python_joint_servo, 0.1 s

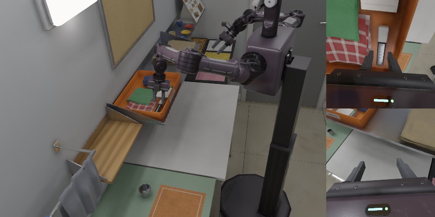R joints 99 101 -89 138 -49 10 88, 431 -233 488, 53 52 -67, 71 -70 1, 79. L joints 125 47 -130 96 -79 14 58, 511 335 419, 3 14 -99, -96 -28 -7, 34. Torso joints 944. Base. Camera -275 1375 1324, 48 -65 -59, -84 -54 -8
right.servo_j([1.722, 1.771, -1.553, 2.405, -0.862, 0.182, 1.528])
right.gripper.move(0.079)
left.servo_j([2.189, 0.825, -2.277, 1.671, -1.382, 0.250, 1.014])
left.gripper.move(0.034)
torso.move(0.944)
base.move(0.000, 0.000, 0.000)

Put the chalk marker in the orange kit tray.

right.servo_j([1.723, 1.771, -1.551, 2.406, -0.863, 0.183, 1.529])
left.servo_j([2.254, 0.860, -2.284, 1.730, -1.379, 0.240, 1.037])
left.gripper.move(0.046)
